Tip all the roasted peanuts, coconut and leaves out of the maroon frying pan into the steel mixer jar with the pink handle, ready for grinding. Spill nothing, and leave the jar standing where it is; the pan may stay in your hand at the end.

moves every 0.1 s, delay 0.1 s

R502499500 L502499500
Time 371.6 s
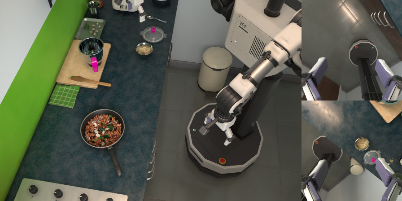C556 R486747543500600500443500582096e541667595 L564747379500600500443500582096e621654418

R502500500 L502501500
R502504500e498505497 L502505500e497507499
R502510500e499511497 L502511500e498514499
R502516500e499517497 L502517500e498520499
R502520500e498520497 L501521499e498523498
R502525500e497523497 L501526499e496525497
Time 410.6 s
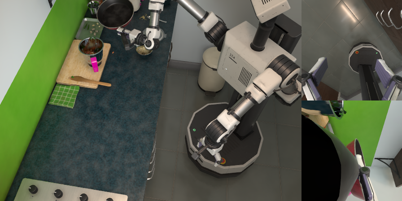C556 R462795567419512557490401507014e524731587 L564798379500600500443500582096e621706418

R502498500
R502498500502500500500
hold
hold
R501497500503500501500
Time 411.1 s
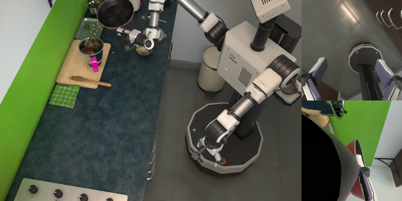C556 R462795567419512557490401507014e524731587 L564798379500600500443500582096e621706418

hold
hold
hold
hold
hold
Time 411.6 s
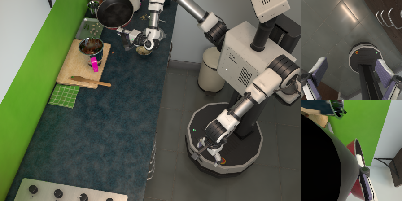C556 R461795567419512557490401506014e524732587 L564799379500600500443500582096e621706418

hold
hold
hold
hold
hold
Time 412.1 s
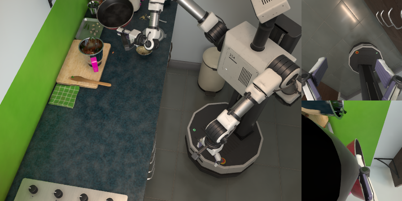C556 R461795567419512557490401506014e524732587 L564798379500600500443500582096e621706418

hold
hold
hold
hold
hold
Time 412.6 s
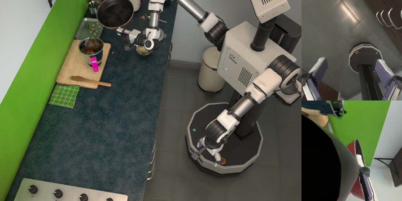C556 R461795567419512557490401506014e524732587 L564798379500600500443500582096e621706418

done
